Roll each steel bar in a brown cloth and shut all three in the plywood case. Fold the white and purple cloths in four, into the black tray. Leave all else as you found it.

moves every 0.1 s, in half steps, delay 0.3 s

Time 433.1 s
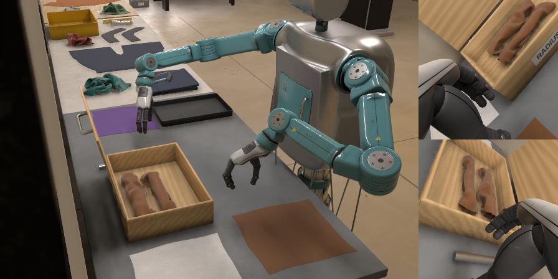C529 R442685619500600500487500401080t515499624i521594625m504594625e499636685 L523683521500600500599500516048t515484625i521422625m504421626e600644474

R501500522500506500500 B499498512
R503500525500506500500 B499498513
R504500528500506500500 B499497514
R504500528500506500500 B499497515
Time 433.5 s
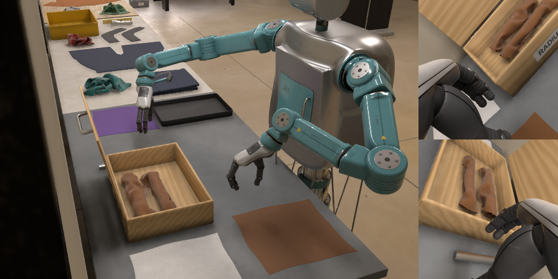C529 R442685619499600500486500401080t515499624i521594625m504594625e498635687 L526683520500600500598500519048t515484625i521422625m504421626e604644475

R505500530498508499500 B499497516
R506500533501508498500 B499497517
R505500535501506498500 B499496518
R504500536500508500500 B498496519
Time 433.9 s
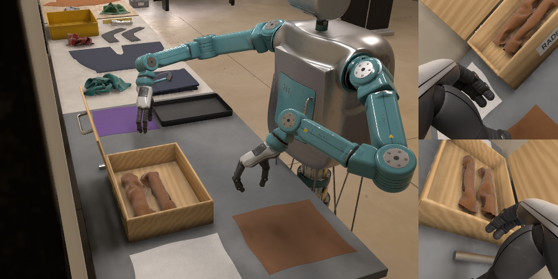C529 R442685619499600500486500401080t515499624i521594625m504594625e497634688 L530683518500600500597500524048t515484625i521422625m504421626e610644477

R504502536500508500500 B498496520
R506500537500508500500 B499496520
R506500537500508500500 B499496521
R505502541500510500500 L498500499 B498496521
